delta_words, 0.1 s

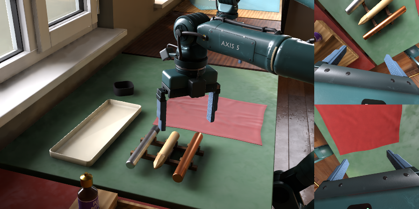R 233 428 1187, 0 100 1, -94 0 33, 110. L 76 411 719, 0 100 -1, 93 0 36, 110. Base. Camera 1380, 1 46 89, 100 -2 0

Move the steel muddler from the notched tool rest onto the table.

R right 0 L left 9 down 8 away 19 tipaway 1 cw 9 B500500500
